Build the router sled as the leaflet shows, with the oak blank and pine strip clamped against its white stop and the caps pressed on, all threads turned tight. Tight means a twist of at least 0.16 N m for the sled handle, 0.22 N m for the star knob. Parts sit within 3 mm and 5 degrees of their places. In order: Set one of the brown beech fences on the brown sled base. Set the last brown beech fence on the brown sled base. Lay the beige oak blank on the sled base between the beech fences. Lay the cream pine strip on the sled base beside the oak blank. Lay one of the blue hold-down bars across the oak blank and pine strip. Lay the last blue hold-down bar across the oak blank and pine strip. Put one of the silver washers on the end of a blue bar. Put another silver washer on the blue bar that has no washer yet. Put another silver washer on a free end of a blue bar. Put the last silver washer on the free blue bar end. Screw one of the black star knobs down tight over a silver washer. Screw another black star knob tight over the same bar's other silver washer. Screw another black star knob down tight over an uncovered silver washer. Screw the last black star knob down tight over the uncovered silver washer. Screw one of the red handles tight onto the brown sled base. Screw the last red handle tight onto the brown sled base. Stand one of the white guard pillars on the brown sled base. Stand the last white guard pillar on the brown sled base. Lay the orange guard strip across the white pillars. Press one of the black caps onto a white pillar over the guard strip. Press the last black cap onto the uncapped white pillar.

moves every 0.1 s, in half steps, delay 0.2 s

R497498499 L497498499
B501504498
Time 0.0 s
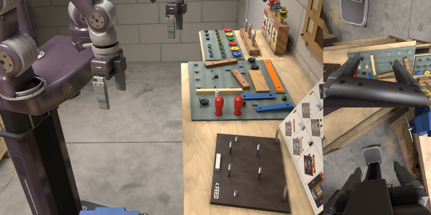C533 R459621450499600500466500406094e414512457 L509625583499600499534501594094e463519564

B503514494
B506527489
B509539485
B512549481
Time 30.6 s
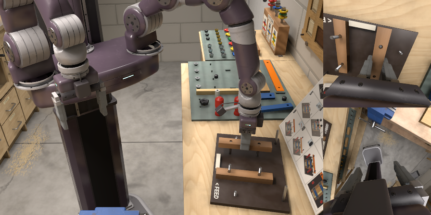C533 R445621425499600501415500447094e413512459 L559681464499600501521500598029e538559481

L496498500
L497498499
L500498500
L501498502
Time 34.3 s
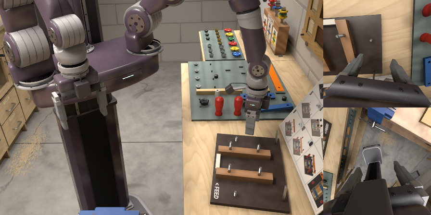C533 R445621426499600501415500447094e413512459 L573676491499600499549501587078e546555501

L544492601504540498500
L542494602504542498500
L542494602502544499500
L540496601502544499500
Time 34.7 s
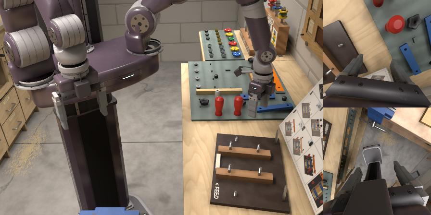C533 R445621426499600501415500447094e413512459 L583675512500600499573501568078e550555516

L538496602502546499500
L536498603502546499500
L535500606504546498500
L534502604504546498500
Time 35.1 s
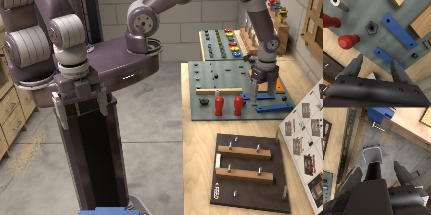C533 R445621426499600501415500447094e413512459 L592674534499600499592501540078e553559531

L532502604502544499500
L528504597502540499500
L524504585502534499500
L518502561502524499500
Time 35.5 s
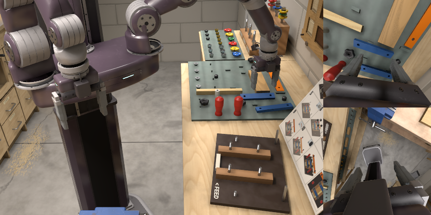C533 R445620426499600501415500447094e413512459 L599675556500600499600501508078e553566544

L511500537502514499500
L504500516502508499500
hold
hold
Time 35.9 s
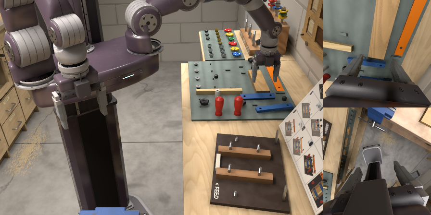C533 R445620426499600501415500447094e413512459 L602676565499600499600501495078e553571549

hold
hold
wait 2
L498508501
L496520502
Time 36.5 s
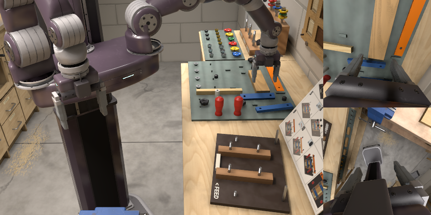C533 R445621426499600501415499447094e413512459 L602676565500600500600500495078e553571549

L496534500500498500500
L496546500
L498544501
L498534501
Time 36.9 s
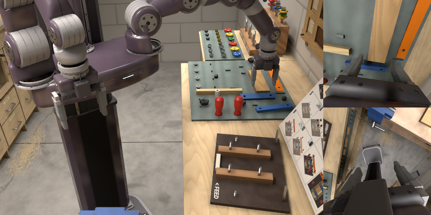C533 R445621426499600501415500447094e413512459 L602684565499600500600501496078e554578549

L497520499
L497512499
hold
hold
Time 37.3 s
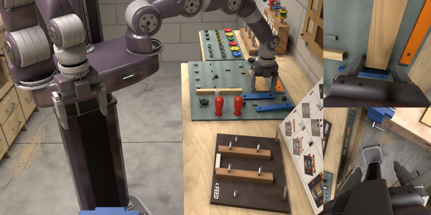C533 R445621426499600501415499447094e413512459 L602690565499600500600501496078e555583549

L497496499500500500460
L497498499500500500460
L497498499500500500460
L498498501500500500490
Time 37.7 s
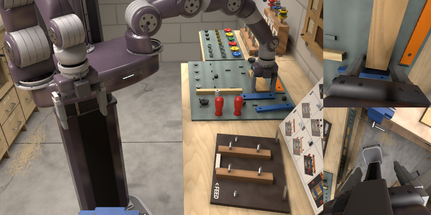C533 R445621426499600501415499447094e413512459 L602690565499600500600501496057e555583549

L498498501499500498490
L497498499499500498490
L497498499500500500500
hold
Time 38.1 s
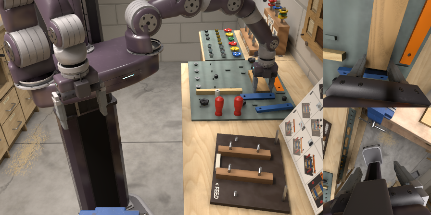C533 R445621426499600501415499447094e413512459 L602690565500600500600500496057e555583550

hold
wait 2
L499490498
L499478498
L498462496
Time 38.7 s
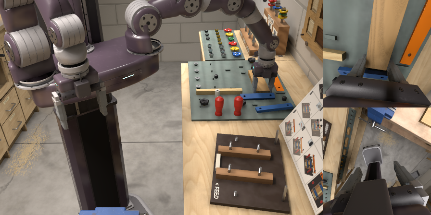C533 R445621426499600501415499447094e413512459 L602689565500600499600500496057e555582549

L496448489502496499500
L492444468500488500500
L489448447500482500500
L487456423500474500500
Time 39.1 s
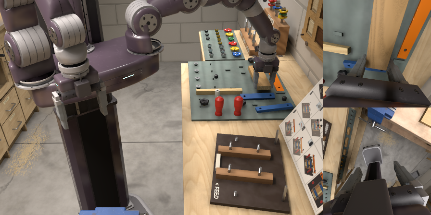C533 R445620426499600501415499447094e413512459 L601680562500600499600500500057e554573547

L487464405500468500500
L484468395500466500500
L484468395498466501500
L483468393498466501500
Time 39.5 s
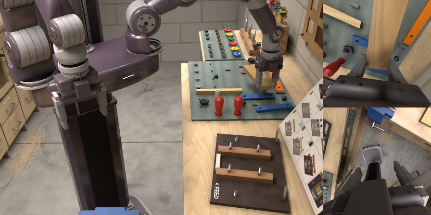C533 R445621426499600501415499447094e413512459 L598672543501600500597499523057e553561536

L484468395498466501500
L483472393500464500500
L483476393500464500500
L483482393498466501500
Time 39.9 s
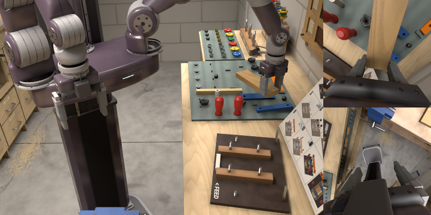C533 R445621426499600501415499447094e413512459 L595666520500600500588500548057e551554521

L482488391498466501500
L482494391498464501500
L482498389500462500500
L481504390500464500500
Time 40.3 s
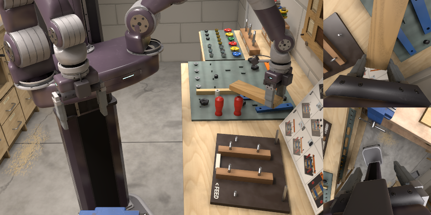C533 R445621426499600501415499447094e413512459 L592664496500600500571500570057e548552507

L482510391498464501500
L482512391498464501500
L482514391500464500500
L483514393500466500500
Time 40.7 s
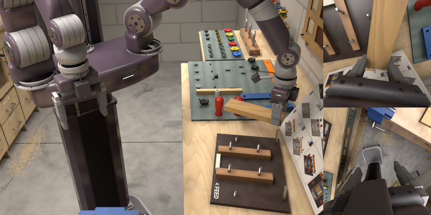C533 R445621425499600501415499447094e413512459 L589666473500600500549500587057e546557493

L483516398498466501500
L485524415498472501500
L489534438498480501500
L491542464497488499500
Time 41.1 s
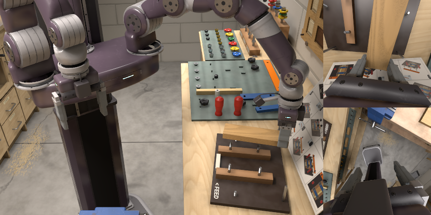C533 R445621425499600501415499447094e413512460 L585671451500600501526499597057e543566481

L496544484499494498500
L497534495500498500500
L497522499
hold
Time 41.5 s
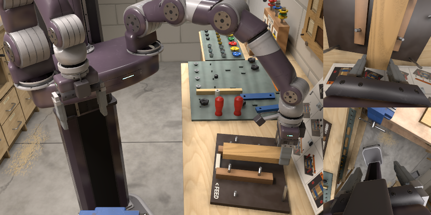C533 R445621426499600501415499447094e413512460 L585680446500600500520500598057e543575477

L496500502
hold
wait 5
L496498502501500502500
L496502502
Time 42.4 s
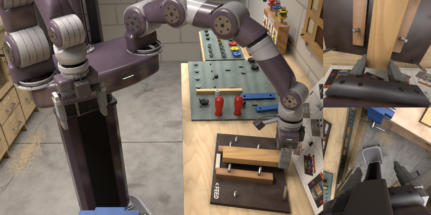C533 R445621425499600501415499447094e413512460 L585681446500600500520500598057e543577477

L496504500
L497508499499500503500
L498510501
L496510502
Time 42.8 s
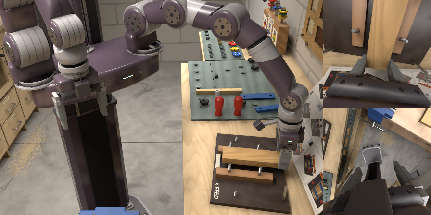C533 R445621426499600501415500447094e413512460 L585683446499600500520500598057e544579477

L496506502
hold
hold
hold
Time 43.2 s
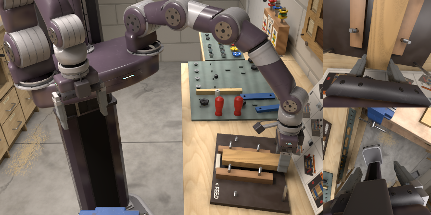C533 R445621426499600501415499447094e413512460 L585685446498600500520500598057e544581477

hold
L497500499
L497506499
L496510502
L496512505
L494508506
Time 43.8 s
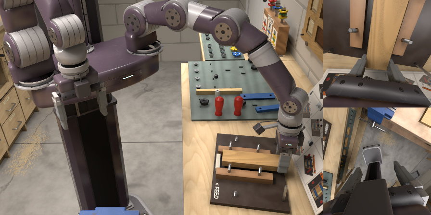C533 R445621426499600501415499447094e413512460 L585687446498600500520500598057e544582477

L494504506
L492500507
L491498509
L493496508
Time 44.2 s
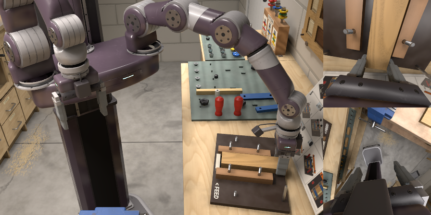C533 R445621426499600501415499447094e413512460 L584689447498600500520500598057e544583477

L494496506
hold
hold
hold
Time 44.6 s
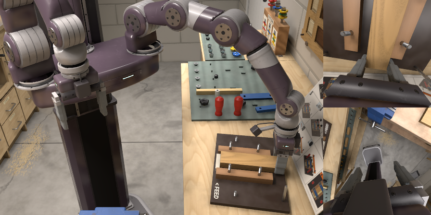C533 R445621425499600501415499447094e413512460 L583689448499600500520500598057e544582477

L495498503500502500513
hold
hold
hold
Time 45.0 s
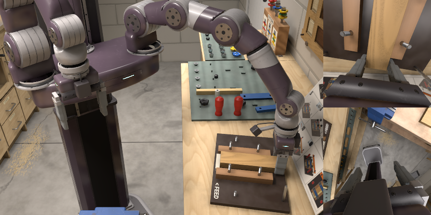C533 R445621426499600501415499447094e413512460 L583689448499600500521500598070e544582477

hold
hold
hold
L498488501
L496478502
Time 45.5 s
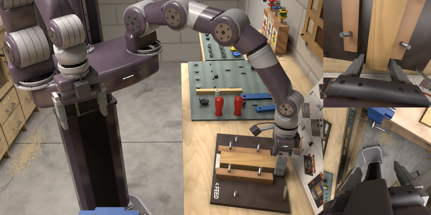C533 R445621425499600501415499447094e413512459 L583689448499600500521500598070e544582477

L495464507
L493454515
L487448535502498499500
L479450557502498499470
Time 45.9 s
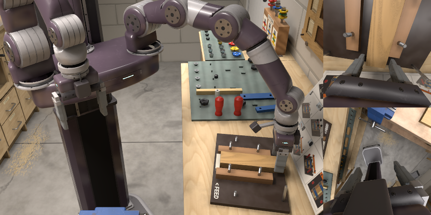C533 R445621425499600501415499447094e413512459 L583683449499600500521500598070e544574478

L474454578500498500500
Re502502499 L471462593500498500500e503428546
L471468600500496500500
L470474603
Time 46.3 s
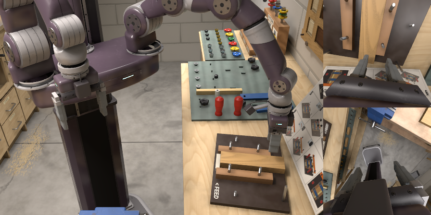C533 R444621426499600501415500447094e413512459 L578674463500600500519500598040e543558487

L470478603503496501500
L471480605503496501500
L472480607500496500500
L473482608500496500500
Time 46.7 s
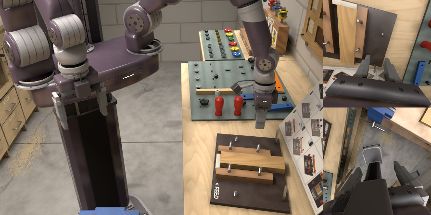C533 R445621426499600501415500447094e413512459 L572668485500600500517500599040e542548499

L473484608503496501500
L472488607503494501500
L470492608503494501500
L472496607503496501500
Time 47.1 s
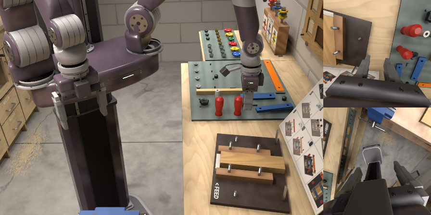C533 R445621426499600501415500447094e413512459 L567665508500600499513501599040e541542515

L467498607503496501500
L466502608502494499500
L462506605
L461512604503496501500
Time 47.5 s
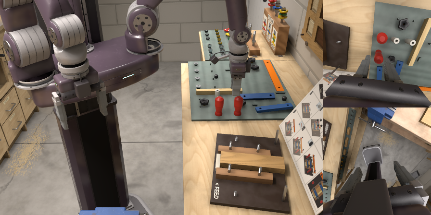C533 R445621426499600501415500447094e413512459 L561664530500600499510501600040e539540531

L459520600503496501500
L458526598503496501500
L460526590
L465524578500498500500
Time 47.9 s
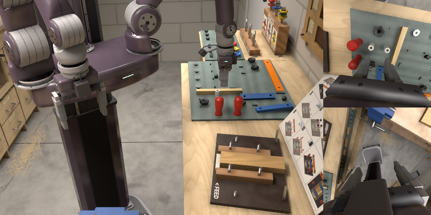C533 R445621426499600501415500447094e413512459 L553668552500600499507500600040e536543549

L472516557
L481510536503498501500
L491504516
L496502505
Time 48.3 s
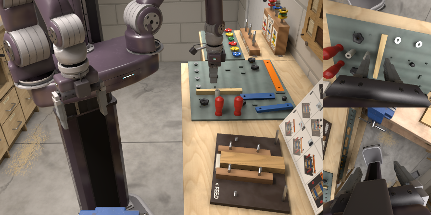C533 R444620426499600501415500447094e413512459 L546672567500600499505501600040e533547559

hold
hold
hold
hold
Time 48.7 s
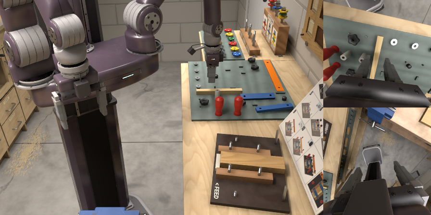C533 R445621426499600501415499447094e413512459 L546673568500600500505500600040e533547560

hold
hold
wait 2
L499508498
L499520498
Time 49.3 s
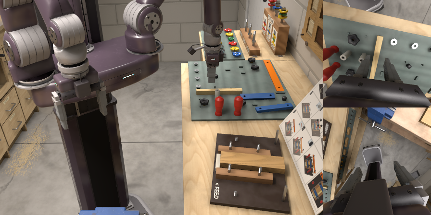C533 R444620426499600501415499447094e413512459 L546673568500600500505500600040e533547560

L499536498500502500500
L501546497
L498544496
L499534498499500498500
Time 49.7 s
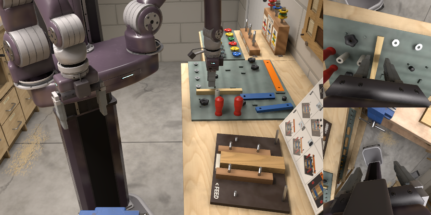C533 R445620426499600501415499447094e413512459 L546681568499600500505500600040e536554561

L497522499
L497512499
hold
hold
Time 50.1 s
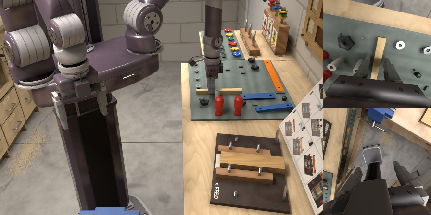C533 R444620426499600501415500447094e413512459 L546686568500600500505500600040e538560563

hold
L499498498500500500460
hold
hold
hold
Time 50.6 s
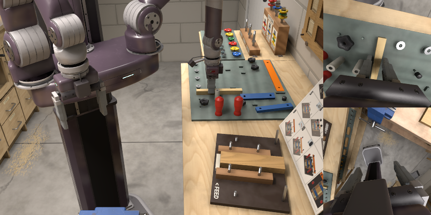C533 R444620426499600501415499447094e413512459 L546687568500600500505500600019e538560563

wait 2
Re500498500 L497490499e488494495
L497478499
L499462498
L501448493
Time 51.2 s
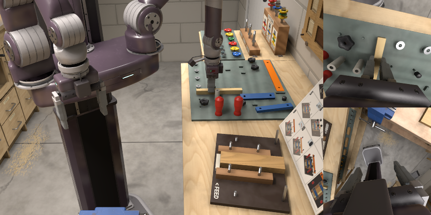C533 R445620426499600500415499447094e413512459 L546685568500600500505500600019e536558562

L509438479
L516436462498502501500
L524440439
L529450420498502501500
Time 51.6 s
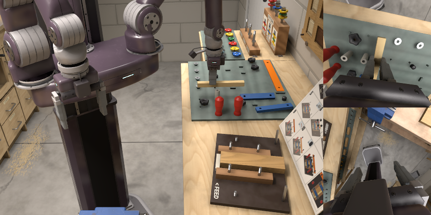C533 R444620426499600500415499447094e413512459 L548672564500600500506500600019e534547555

L531460408500504500500
L533468402499504498500
L530474397497504499500
L525478395497504499500
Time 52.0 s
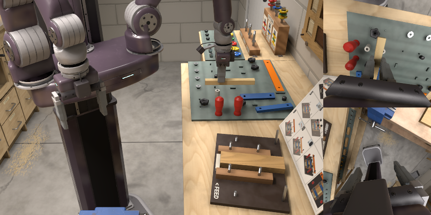C533 R445621426499600500415499447094e413512459 L555663545500600501508499600019e535539539

L519486394497504499500
L516494391497504499500
L510500390497504499500
L503504389497506499500
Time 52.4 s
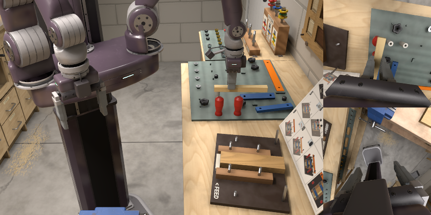C533 R445621426499600500415499447094e413512459 L560660522500600501511499599019e536537523

L497506390
L492508390498504501500
L491510391498504501500
L486510391498504501500
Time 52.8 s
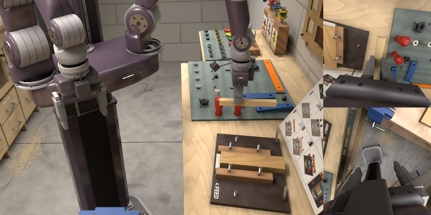C533 R445621426499600501415499447094e413512459 L560662499500600501515499599019e536539506

L485508390497504499500
L483508391497504499500
L483508391496504502500
L482508391496504502500
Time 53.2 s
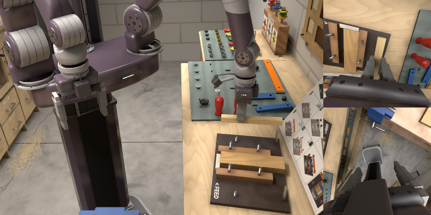C533 R445621425499600501415499447094e413512459 L558664475500600501518499598019e533543491

L483510393
L485512401497502499500
L489520417
L491530439498502501500
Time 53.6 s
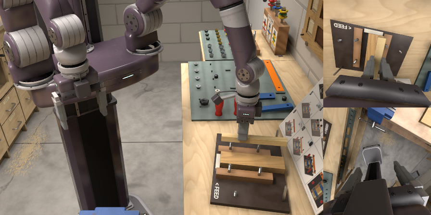C533 R445621425499600501415499447094e413512459 L554666453499600501520499598019e529549477

L494540464
L497544486
L497536495499500498500
L497522499
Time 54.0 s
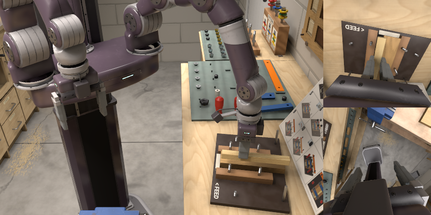C533 R444621425499600501415500447094e413512459 L553675444498600501521500598019e529558471

L498510501
hold
hold
hold
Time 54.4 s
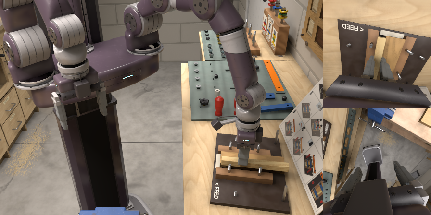C533 R444621425499600501415500447094e413512459 L553678443499600500521500598019e529561470

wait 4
L499500503
L500504504
L500506504
L500508504499500498500
L499510503
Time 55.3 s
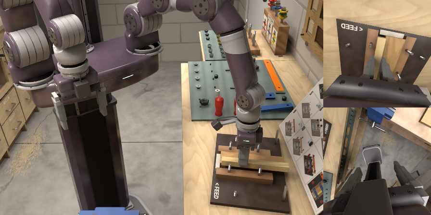C533 R444621425499600501415500447094e413512459 L554679444499600500521500598019e530561470

L498510501
L498506501
hold
hold
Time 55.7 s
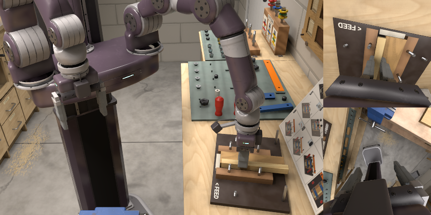C533 R444621425499600501415500447094e413512459 L554681444500600500521500598019e530563470

hold
L498502501
L498506501
L498510501
L496512502
